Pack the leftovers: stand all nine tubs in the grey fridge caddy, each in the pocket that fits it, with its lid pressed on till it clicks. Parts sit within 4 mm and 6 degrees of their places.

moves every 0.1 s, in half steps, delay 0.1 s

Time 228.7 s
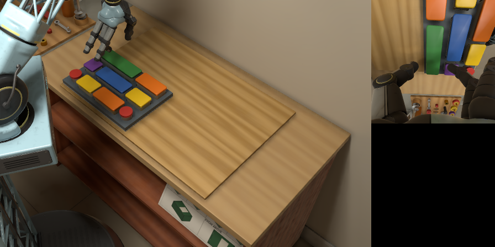C549 R441770587500600500432500427071t500452674i530625657m500546677r470625657e449611514

hold
hold
hold
hold
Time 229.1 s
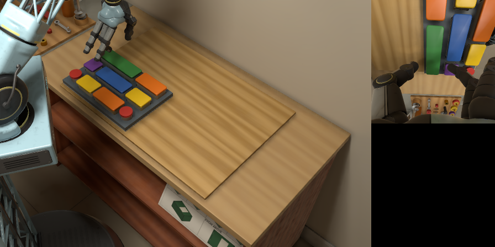C549 R441770587500600500432500427071t500452674i530625657m500546677r470625657e449611514

hold
hold
hold
hold
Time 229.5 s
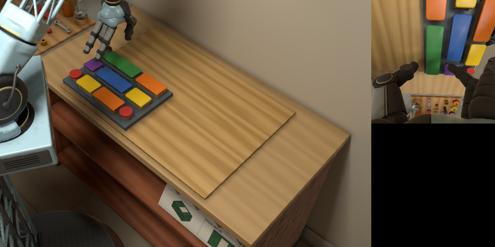C549 R441770587500600500432500427071t500452674i530625657m500546677r470625657e449611514

done
